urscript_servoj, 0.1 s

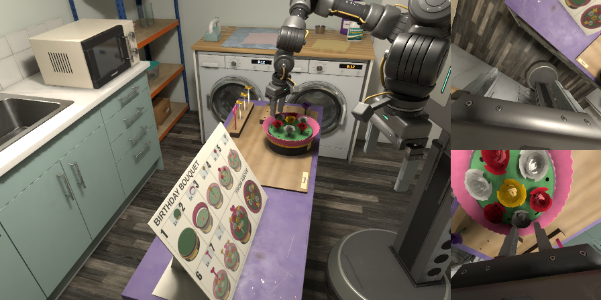R joints 111 25 -123 104 -67 8 -139, 534 -237 137, 5 -8 -100, 83 56 0, 33. L joints -33 139 39 101 -75 38 136, 486 405 348, 0 0 -100, 0 -100 0, 110. Torso joints 802. Camera 831 872 739, -7 -82 -57, -99 11 -4
servoj([1.9307, 0.4422, -2.1452, 1.8130, -1.1625, 0.1461, -2.4242]) # right
rq_move(179) # right
servoj([-0.5748, 2.4327, 0.6746, 1.7628, -1.3116, 0.6555, 2.3773]) # left
rq_move(0) # left
set_torso([0.802])

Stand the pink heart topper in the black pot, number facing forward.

servoj([1.9238, 0.4256, -2.1400, 1.5562, -1.2071, 0.2787, -2.3526]) # right
rq_move(199) # right
servoj([-0.5773, 2.4351, 0.6746, 1.7595, -1.3109, 0.6563, 2.3765]) # left
